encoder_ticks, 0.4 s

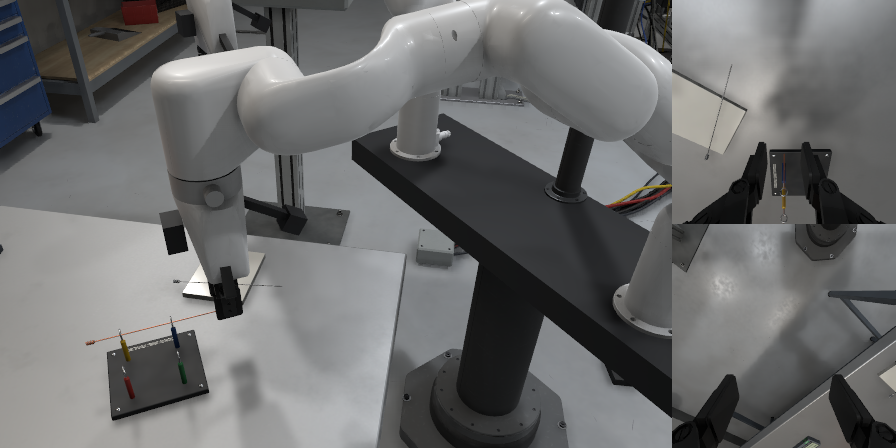R joints 106 -38 -82 103 -37 85 -149, 547 -309 178, 0 0 -100, 0 100 0, 89. L joints 21 50 -10 48 8 82 -176, 716 137 83, 0 0 -100, 16 99 0, 36. Camera 857 659 553, -41 -71 -58, -87 50 0
3256,1618,1119,3216,1622,3016,347,89,2289,2622,1930,2598,2138,2982,48,36

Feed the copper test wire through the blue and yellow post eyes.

3256,1618,1118,3215,1621,3015,347,89,2307,2490,1930,2716,2121,2995,53,36
